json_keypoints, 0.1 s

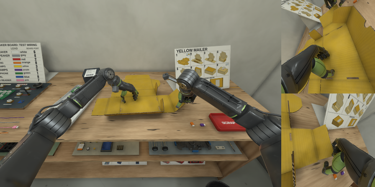R 542 -223 46, -11 8 -99, 76 -63 -14, 31, tips 16 16 107, 15 81 108, 6 43 73, -10 40 66, -21 39 59. L 616 68 17, 1 0 -100, -39 92 0, 52, tips 15 -13 124, 21 -80 125, 4 -80 125, -12 -81 122, -27 -83 109. Base. Head 0 39. Camera 103 -2 481, 78 0 -63, 0 -100 0
{"right": {"points": [555.2, -233.5, 165.2, 522.6, -207.4, 49.9, 561.2, -239.4, 42.8], "thumb": [15.7, 16.2, 106.8], "index": [15.3, 80.9, 108.4], "middle": [6.5, 42.8, 73.1], "ring": [-9.8, 40.1, 65.8], "little": [-21.2, 38.9, 59.4]}, "left": {"points": [614.3, 67.5, 137.2, 601.7, 101.1, 17.1, 629.6, 34.6, 17.2], "thumb": [15.0, -13.1, 124.2], "index": [21.0, -80.1, 125.2], "middle": [3.9, -80.3, 125.2], "ring": [-12.4, -81.1, 121.7], "little": [-27.2, -82.8, 109.1]}, "base": [0.0, 0.0, 0.000], "head": [0.001, 0.679]}

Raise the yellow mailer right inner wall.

{"right": {"points": [553.5, -214.7, 164.4, 517.8, -194.2, 49.0, 559.9, -218.4, 42.1], "thumb": [15.5, 16.3, 106.4], "index": [16.3, 76.0, 106.4], "middle": [6.3, 43.8, 74.8], "ring": [-9.8, 40.2, 65.6], "little": [-21.1, 38.9, 60.1]}, "left": {"points": [613.0, 67.2, 114.1, 596.7, 104.9, -4.6, 625.2, 36.7, -7.1], "thumb": [16.9, -13.4, 125.0], "index": [22.2, -84.3, 126.0], "middle": [3.4, -80.5, 126.2], "ring": [-12.5, -80.9, 121.7]}, "head": [0.004, 0.682]}
